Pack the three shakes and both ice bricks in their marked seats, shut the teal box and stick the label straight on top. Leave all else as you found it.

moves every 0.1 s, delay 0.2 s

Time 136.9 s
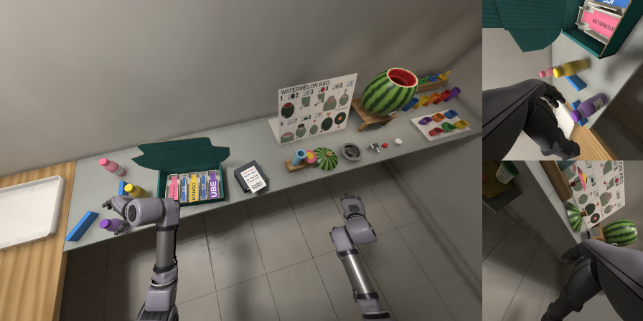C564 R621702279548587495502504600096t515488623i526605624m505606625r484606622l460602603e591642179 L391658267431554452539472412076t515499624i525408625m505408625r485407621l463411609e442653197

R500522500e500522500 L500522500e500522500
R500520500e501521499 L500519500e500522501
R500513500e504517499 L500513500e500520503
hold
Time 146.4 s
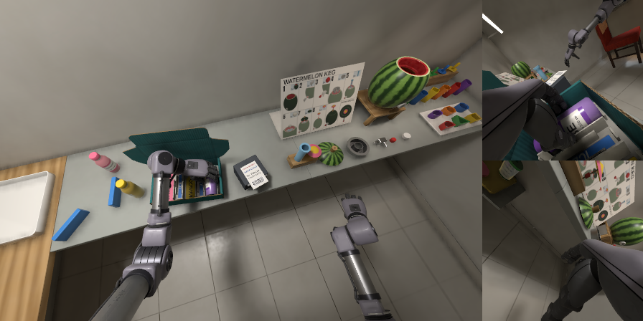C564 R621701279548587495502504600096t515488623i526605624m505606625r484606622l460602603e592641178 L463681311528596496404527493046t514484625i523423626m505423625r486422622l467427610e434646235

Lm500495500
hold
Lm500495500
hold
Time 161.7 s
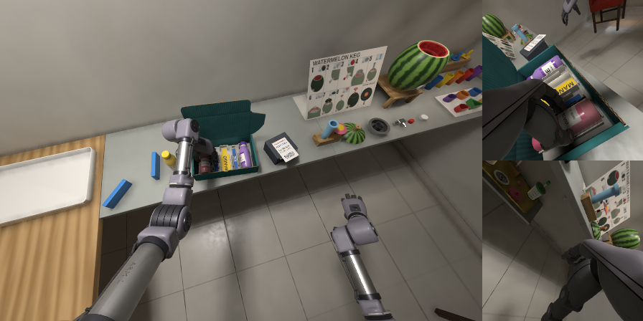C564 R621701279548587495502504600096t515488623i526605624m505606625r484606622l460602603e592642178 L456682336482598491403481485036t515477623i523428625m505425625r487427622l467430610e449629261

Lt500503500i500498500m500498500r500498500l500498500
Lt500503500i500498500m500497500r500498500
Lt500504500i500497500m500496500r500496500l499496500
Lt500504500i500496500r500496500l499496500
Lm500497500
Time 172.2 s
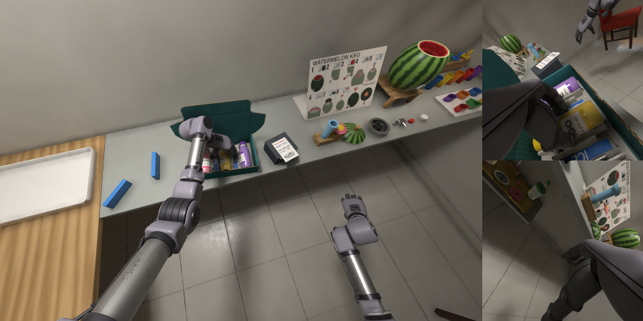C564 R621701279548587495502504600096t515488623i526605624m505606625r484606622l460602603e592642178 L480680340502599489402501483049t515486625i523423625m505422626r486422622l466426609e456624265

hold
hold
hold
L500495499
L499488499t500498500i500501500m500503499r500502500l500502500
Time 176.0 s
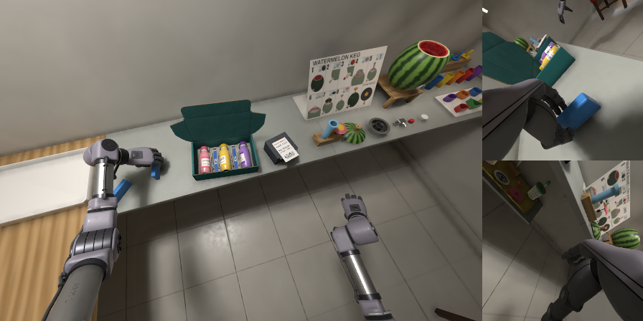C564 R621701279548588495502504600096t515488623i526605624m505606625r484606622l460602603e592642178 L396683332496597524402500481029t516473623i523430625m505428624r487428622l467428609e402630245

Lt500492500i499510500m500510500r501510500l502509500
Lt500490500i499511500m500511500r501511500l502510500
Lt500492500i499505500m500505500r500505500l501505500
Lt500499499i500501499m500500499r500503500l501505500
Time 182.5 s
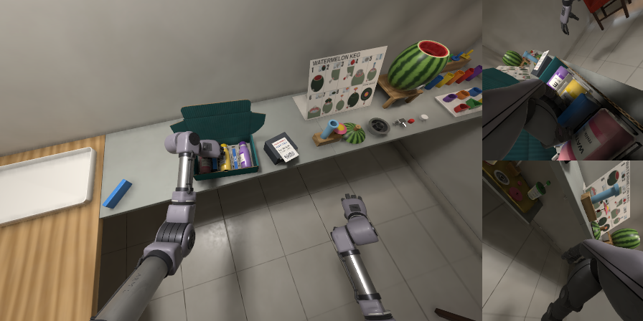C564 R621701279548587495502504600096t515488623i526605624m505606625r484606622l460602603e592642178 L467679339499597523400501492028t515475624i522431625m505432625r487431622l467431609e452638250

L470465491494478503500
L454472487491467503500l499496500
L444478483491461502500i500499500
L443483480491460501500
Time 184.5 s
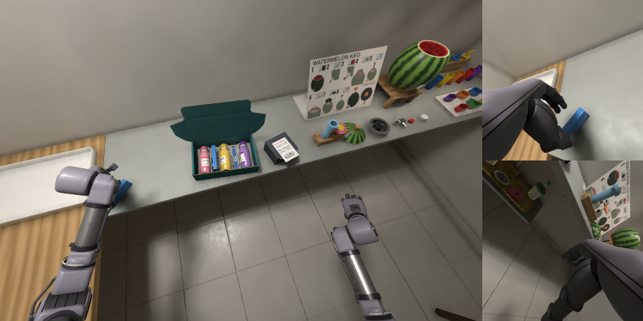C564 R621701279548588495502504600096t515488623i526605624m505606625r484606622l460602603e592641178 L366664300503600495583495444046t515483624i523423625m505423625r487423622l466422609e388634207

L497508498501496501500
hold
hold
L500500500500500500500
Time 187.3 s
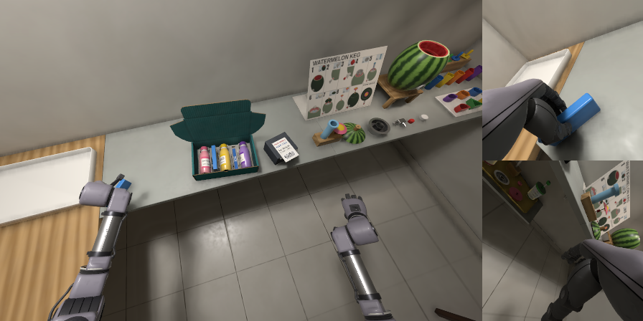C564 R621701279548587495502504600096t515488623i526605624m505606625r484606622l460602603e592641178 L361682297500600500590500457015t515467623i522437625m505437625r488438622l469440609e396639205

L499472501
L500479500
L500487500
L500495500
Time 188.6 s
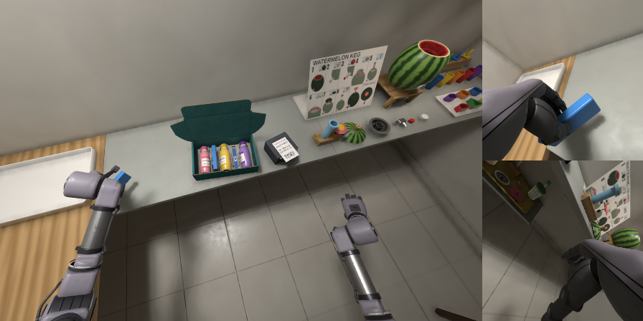C564 R621701279548587495502504600096t515488623i526605624m505606625r484606622l460602603e592642178 L373664302503600494579494438015t515468624i522437625m505438625r488439622l469441609e395639212

L563489516497534492500
L565491516498537491500
L564492515499538491500
L564493516501539491500
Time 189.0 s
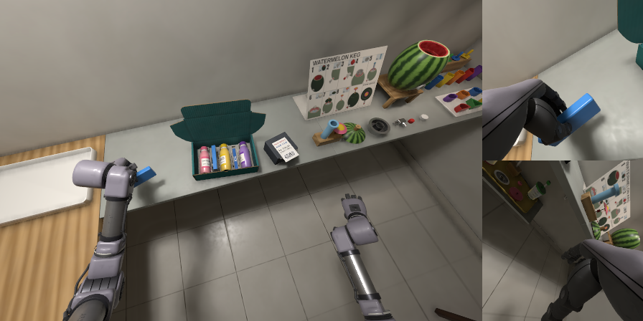C564 R621701279548587495502504600096t515488623i526605624m505606625r484606622l460602603e592642178 L399659309508599485539483410015t515468624i522437625m505438625r488439622l469441609e410644222

L563493517503539491500
L565494519506541491500t500486496m500504498
L563494520508540492500
L563495522510540492500
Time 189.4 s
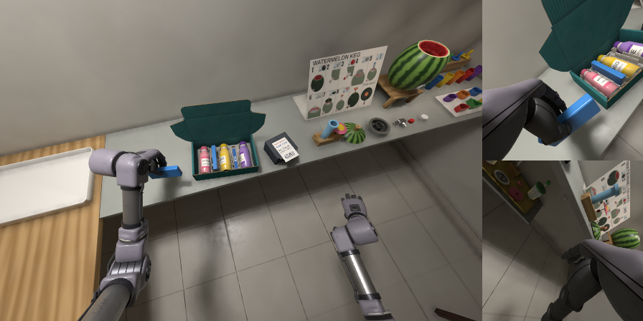C564 R621701279548587495502504600096t515488623i526605624m505606625r484606622l460602603e592642178 L426656315511598482482484403015t515468624i522437625m505438625r488439622l469441609e425645233

L562496525512541492500
L561497526514540493500
L560499527516538493500
L558503527516535493500
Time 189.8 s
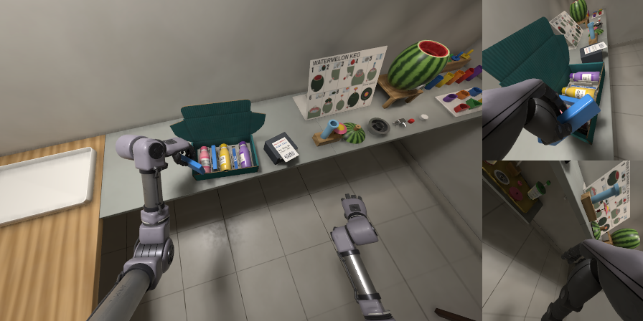C564 R621701279548587495502504600096t515488623i526605624m505606625r484606622l460602603e592642178 L453654325513599490430502429015t515468624i522438625m505438625r488439622l469441609e440642244

L556507527517533493500
L550514525517528494500
L543521521515523495500i499508498
L531527515511516496500
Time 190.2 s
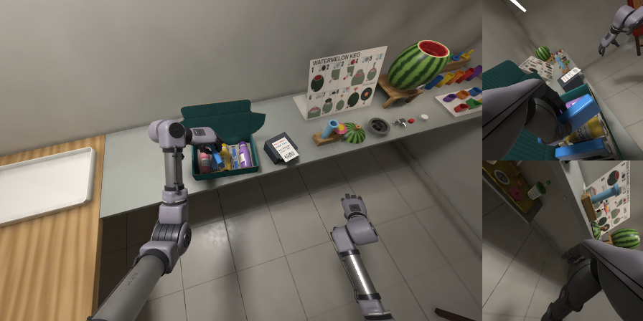C564 R621701279548587495502504600096t515488623i526605624m505606625r484606622l460602603e592642178 L477656337521598505406521473015t515468624i522438625m505438625r488439622l469441609e452634255

L518528509507510497500
L506524504504504499500
L501517501
L500509500
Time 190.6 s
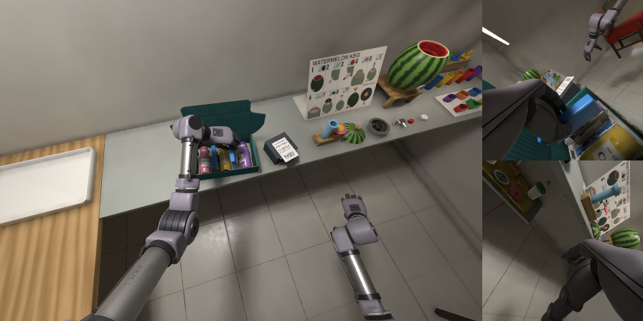C564 R621701279548587495502504600096t515488623i526605624m505606625r484606622l460602603e592642178 L489666342528595514404529497015t515468624i522438625m505438625r488439622l469441609e455630259

L500503500500500500500
hold
hold
hold
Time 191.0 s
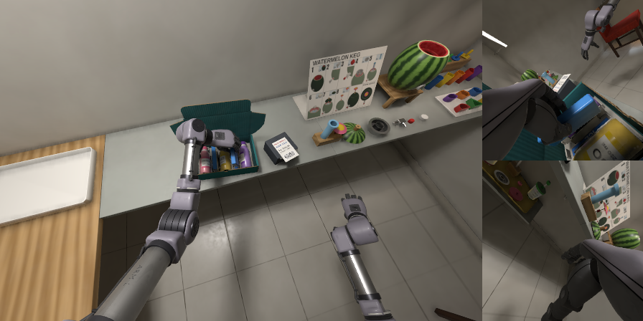C564 R621701279548587495502504600096t515488623i526605624m505606625r484606622l460602603e592642178 L489669343528595515404529498015t515468624i522438625m505438625r488439622l469441609e455630259

hold
L499506501499500500500
L498511502
L498515503499500500500
L498516502499499500500
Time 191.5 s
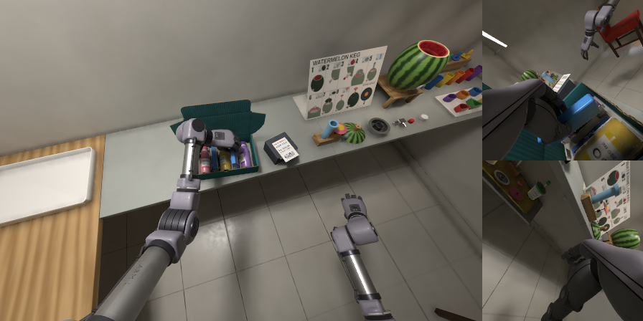C564 R621701279548587495502504600096t515488623i526605624m505606625r484606622l460602603e592642178 L489672343528595514404529498015t515468624i522438625m505438625r488439622l469441609e454630259

L498513498
L498507495499500501500
L503505496498500507500
L508505500497499514500
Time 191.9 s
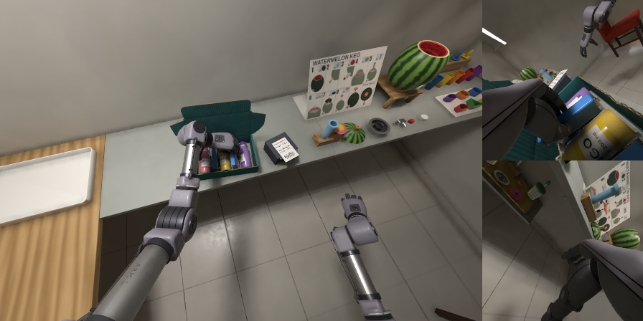C564 R621701279548587495502504600096t515488623i526605624m505606625r484606622l460602603e592642178 L488677343528595513404528497015t515468624i522438625m505438625r488439622l469441609e453630259

L510506503495498516500
L509507504493499514500
L505507505492500510500
L503507505493500506500t501489497i500506498m500502499r500501500
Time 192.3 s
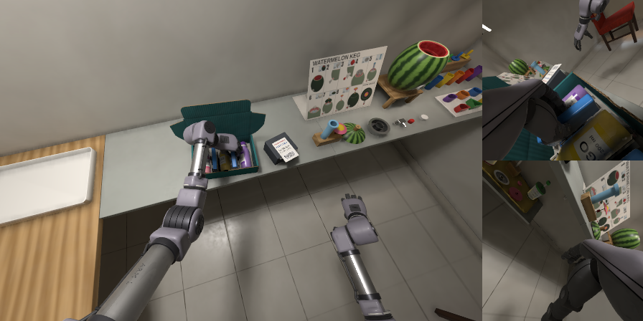C564 R621701279548587495502504600096t515488623i526605624m505606625r484606622l460602603e592642178 L490679343511599508401511494015t515468624i522438625m505438624r488439622l469441609e461625263

L502504503496499503500t500496499i500502499m500501500
Lt500501500i500499500m500499500r500499500
Ll500499500
Lt500501500i500499500m500499500r500499500l500498500
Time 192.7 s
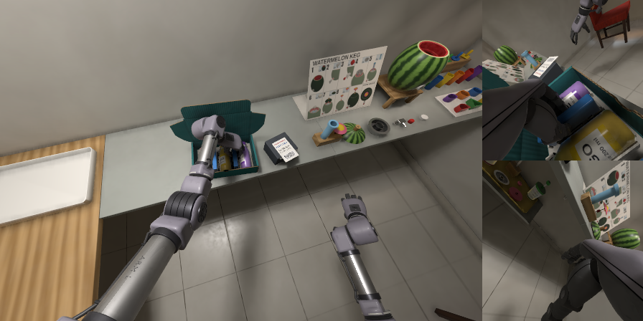C564 R621701279548587495502504600096t515488623i526605624m505606625r484606622l460602603e592642178 L491682344502600499400502493017t515469624i522437625m505438625r488439622l469441609e462618268

Li500499500m500498500r500499500
Lt500503500i500497500m500496500r500497500l499496500
Lt500504500i500496500m500495500r500496500l499496500
Lt500503500m500495500
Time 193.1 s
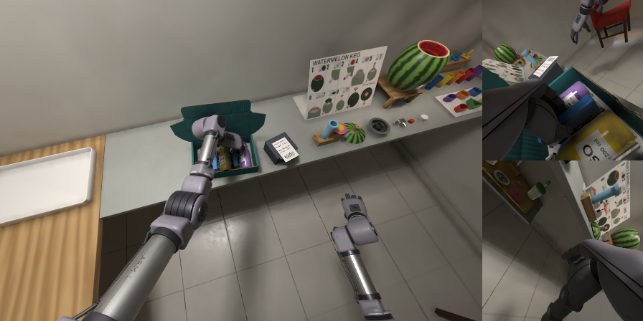C564 R621701279548587495502504600096t515488623i526605624m505606625r484606622l460602603e592642178 L491682344502600499400502493020t515470624i522435625m505436625r488438622l469439609e462618268

Lm500496500
hold
Lm500497501
Lm500497501
hold
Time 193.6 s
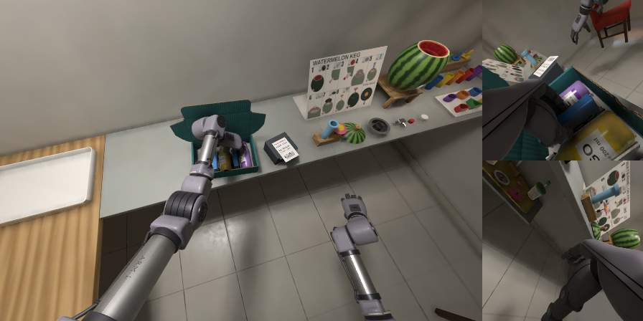C564 R621701279548588495502504600096t515488623i526605624m505606625r484606622l460602603e592642178 L491682344503600499400503493026t515473624i522432625m505432624r488434622l468435609e462618268

Lt500501500
R500499501t500502501i500499501m500498500r500498500l500499501 L500500500
R497496505500499501500t500505501i500495501m500495500r500495500l501496502 L500496499
R492492512500498504500t500508501i499492501m500492500r501492500l501494503 L501489499t500504500i500498500m500495501r500496500l499497500
R485485524501496507500t500510501i499491500m500490500r501490500l502493503 L500479498t500506500i501495500m500494501r499492500l498490500
R479478535501495510500t500510500i499494499m500489500r501489500l501494503 L497471498500498499500t500509500i501491500m500492500r499489500l498489500
R474474542502493513500t500511500m500489500r501489500l501494502 L489472496502492497500t500510500i501490500m500491500r499489500l497488500
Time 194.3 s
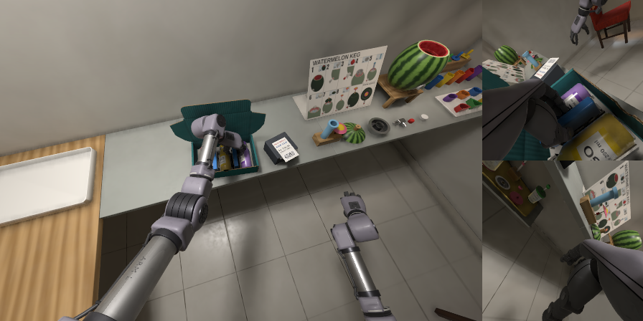C564 R618697284544590497499504600086t515496624i525595627m505598625r485598622l462596606e592642182 L491677343503600499400503493033t515477624i523430625m505428625r487430622l467432610e463620266

R471472544504491514500t500510500i500496499m500489500r501490500l501494502 L480479493504486495500t500511500i501489500m500490500r499489500l498489500
R470471545505489515500t500505500i499493500m500495500r500495500l502492502 L472484486506482493500l499494500
R470471546506487515500t500504500i500497500m500496500r500497500 L468486483507480492500t500505500l499495500
R471472545508487514500i500496500 L466485480509480490500m500499500
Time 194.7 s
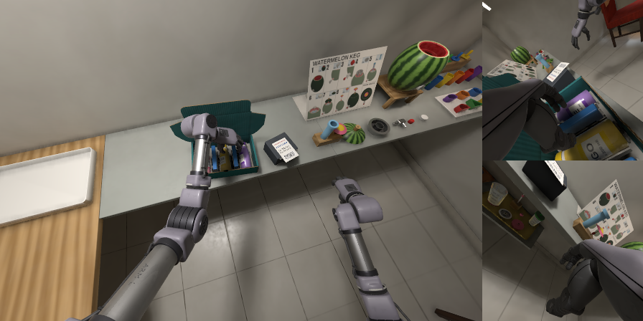C564 R605686303525597506486498599065t515508624i524589626m505586625r486586622l463588609e592645196 L484667341509599506403510476057t515488624i524417625m505416625r486417622l465418610e460631256

R471472545510487515500t500503500i500500499m500499500 L463484477511479488500
R470474544511486515500t500511500i500495500m500496500 L459482473515478485500
R471473545512486515500t499500500i500499500m500499500 L458479471517478482500
R471473545513486515500t500498500i500499500m500501500 L462477470517481482500
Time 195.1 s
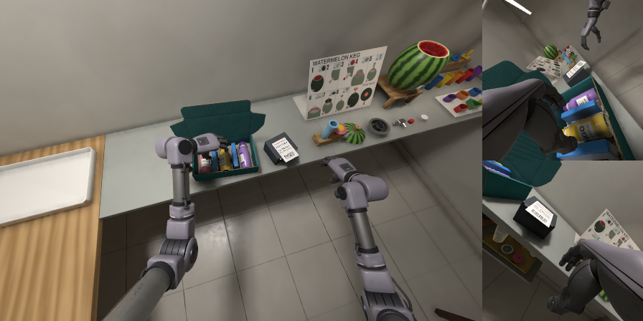C564 R592675323502598521469480593058t515512625i524585625m505584625r486585622l464585610e593644211 L470660332520594527418531452060t515491624i524416625m505415625r486416622l464415610e449646235

R471474545515486514500t500494500m500502500 L469477471516485485500
R473476543515487513500 L480482477512490489500
R476478539514488512500 L488489486507494493500
R483484530511492509500 L494495495
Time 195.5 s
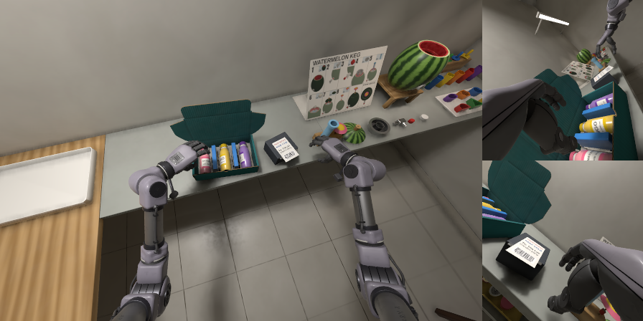C564 R579664342478590538458456579060t515510625i524584625m505584625r486585622l464585610e591641226 L457650321530581551439557445060t515491624i524416625m505415625r486416622l464415610e431652210

R489490519508495506500 L498498499501499499500
R495496507504498503500
hold
R500500500
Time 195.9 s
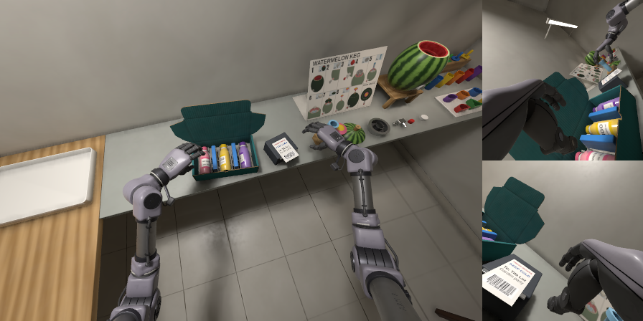C564 R574658351466582546456443569060t515509625i524584625m505584625r486585622l464585610e590639234 L456649320531578554442561445060t515491624i524416625m505415625r486416622l464415610e428652206

hold
hold
hold
B503504500
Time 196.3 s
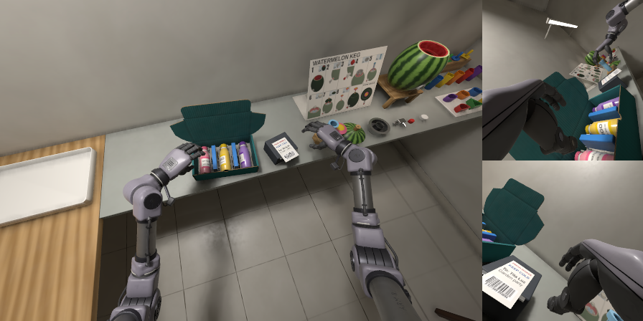C564 R573658351466582546456443569060t515509625i524584625m505584625r486585622l464585610e590639234 L456649320531578554442561445060t515491624i524416625m505415625r486416622l464415610e428652206

B510513500
B519525501
B525532501
B525533501
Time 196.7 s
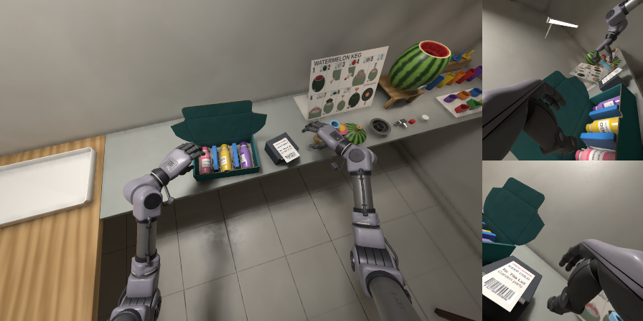C564 R574658351466582546456443569060t515509625i524584625m505584625r486585622l464585610e589639234 L456649320531578554442561445060t515491624i524416625m505415625r486416622l464415610e428652206

B518523501
hold
hold
hold
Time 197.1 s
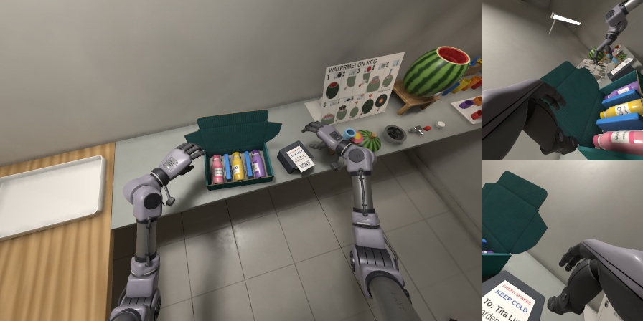C564 R573658351466582546456443569060t515509625i524584625m505584625r486585622l464585610e590639233 L455648320531578554442560446060t515491624i524416625m505415625r486416622l464415610e429652206

hold
hold
hold
hold
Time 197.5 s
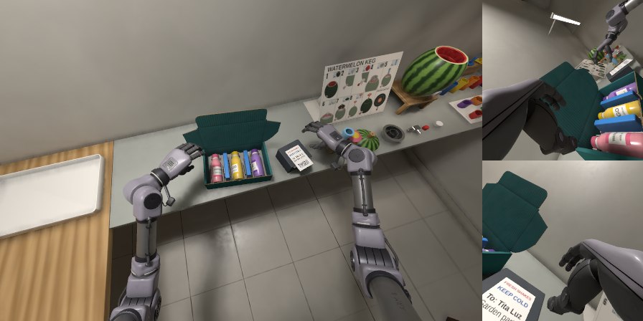C564 R573658351466582546456443569060t515509625i524584625m505584625r486585622l464585610e590639234 L456649320531578554442560445060t515491624i524416625m505415625r486416622l464415610e428652206

R496500501502499501500 L493503502501500499500
R490501504504497503500 L483507505503499497500
R480502507508496505500 L468513510505497495500
R473503509511495507500 L457518516507495492500
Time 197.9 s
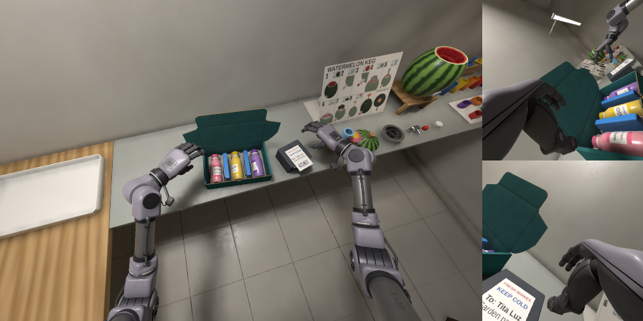C564 R571658352462579548456439566060t515509625i524584625m505584625r486585622l464585610e589639234 L451651322533576556444564447060t515491624i524416625m505415625r486416622l464415610e423651205

R468505511513496508500 L450522523507491489500
R466507514514498508500 L450522529507487488500
R468509515512501507500 L466521537507482487500
R473510514510502506500 L486517541507479487500
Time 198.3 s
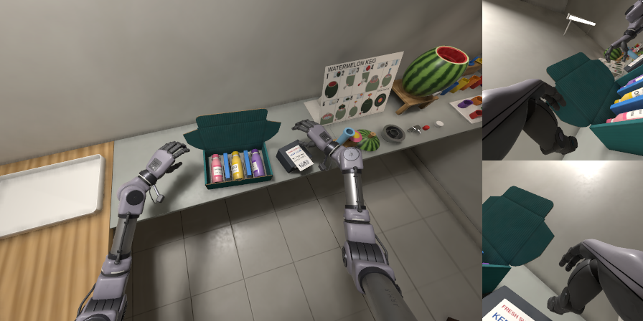C564 R559660357453566559460425553060t515509625i524584625m505584625r486585622l464585610e583640238 L434658331535566567460575447060t515491624i524416625m505415625r486416622l464415610e405645206

R482508512506502504500 L503511534504485491500
R489504509 L508504521502493496500
L505500509
R497501500500500500500
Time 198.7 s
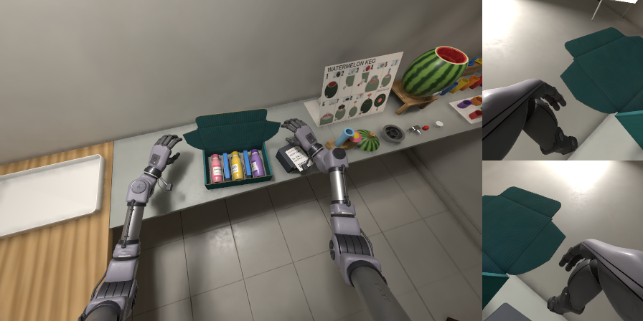C564 R550662362451557566466418546060t515509625i524584625m505584625r486585622l464585610e576640242 L431663345528557577481582446060t515491624i524416625m505415625r486416622l464415610e414647214

hold
hold
hold
hold
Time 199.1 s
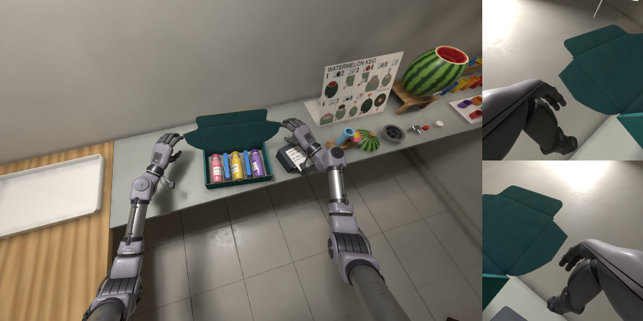C564 R550663362451557566466418546060t515509625i524584625m505584625r486585622l464585610e576640242 L431663345528557577481582446060t515491624i524416625m505415625r486416622l464415610e415648215

R495500499 L505500500
R491500497 L511500500
R489500493 L514500498
R491501489 L513500494
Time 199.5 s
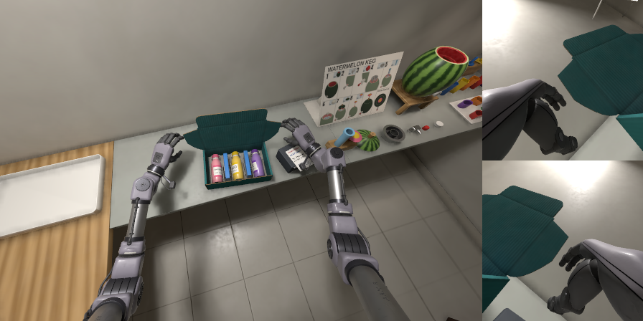C564 R548662362451557566466418546060t515509625i524584625m505584625r486585622l464585610e575641242 L433663345528557577481582446060t515491624i524416625m505415625r486416622l464415610e417648215

R493501487 L511500490
R495500486 L508500488
R495500486 L507500488
R495500486 L508500487i500498500
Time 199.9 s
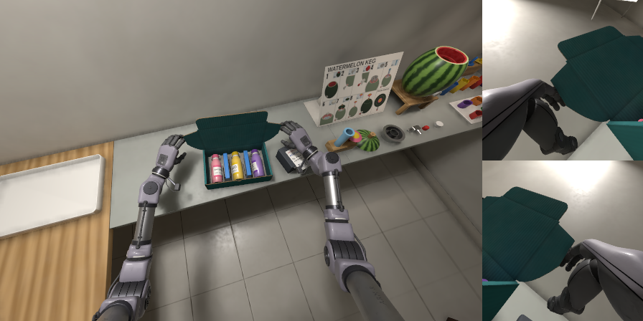C564 R545663357451557566466418546060t515509625i524584625m505584625r486585622l464585610e574644236 L437662342528557577481582446059t515491624i524417625m505415625r486416622l464415610e421650211

R495500485 L510500487
R492500485 L512501487
R489500485 L514500489
R487500487i500502500 L516500491i500498500
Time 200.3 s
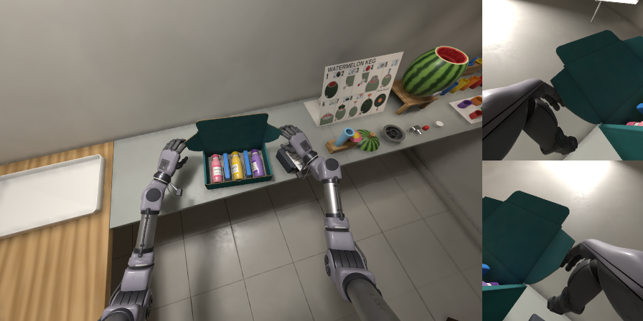C564 R543663351451557566467418547059t515509625i524583625m505584625r486585622l464585610e573646230 L441663336528557577482582446060t515491624i524417626m505415625r486416622l464415610e424651206

R485500488i500502500 L518500493i500498500
R483500488i500502500 L519501493
R483500489 L520501494
R481501490 L521500495
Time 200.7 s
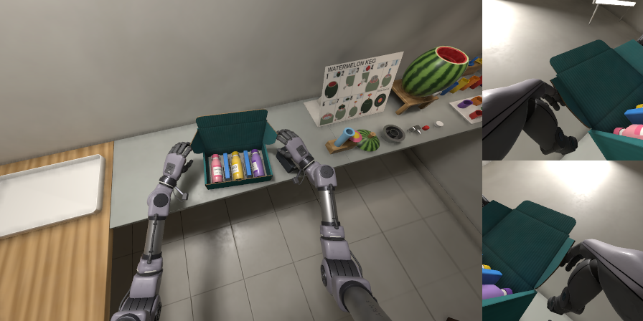C564 R538662346451557566467418546060t515509625i524584625m505584625r486585622l464585610e569649224 L447663333528557577481582446061t515491624i524415625m505415625r486416622l464415610e431653202

R481500493 L520500499
R483500496 L517500501i500499500
R500500499 L500500499
R519500501i500503500 L482500495
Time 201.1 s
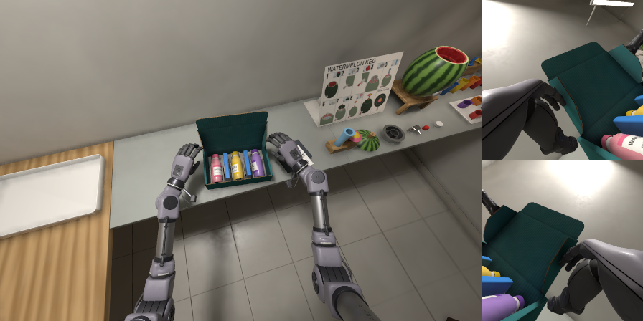C564 R531662343451557566467418546060t515509625i524583625m505584625r486585622l464585610e563651221 L455663332528557577481582446060t515491624i524416625m505415625r486416622l464415610e440653201

R531501501 L471501492
R533500502 L468500492
R526500501i500499500 L474500494
R517500501 L483500496i500501500
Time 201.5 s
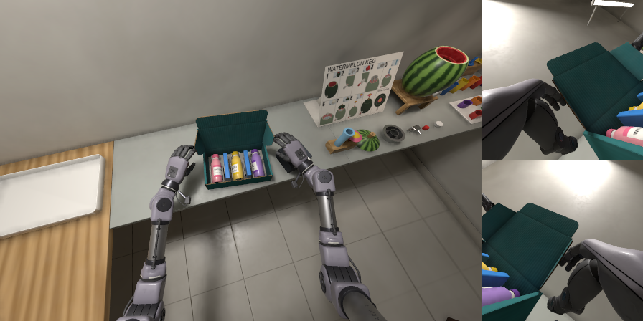C564 R541663343451557566466418546061t515509625i524586625m505584625r486585622l464585610e573649221 L445663329528557577481582446061t515491624i524415625m505415625r486416622l464415610e428652199

R508500501 L492500498
R503500500i500499500
L500500500
hold
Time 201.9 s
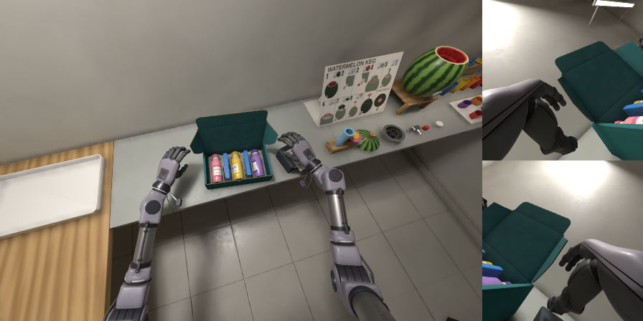C564 R546663343451557566466418546060t515509625i524585625m505584625r486585622l464585610e577648222 L441663328528557577481582446060t515491624i524416625m505415625r486416622l464415610e422651197

R500500499t500501500i500498500m500498500r500498500l500499500 L500500501t500498500i500502500m500502500r500502500l500501500
R499500493500499500500t500505500i500495500m500495500r500495500l501496500 L500496505499501499500t500495500i500505500m500505500r500505500l501504500
R498500484499498500500t500508500r501492500l502493500 L501489510498503497500
R494500469499495501500t500504500i500495500m500495500r500495500l501496500 L503478521497505494500t501495500i500502500m500501500l501503500
R487502456499492501500t500504500i500495500m500495500r500495500l501497500 L505468531495507490500t501500500i500501500m500501500l500499500
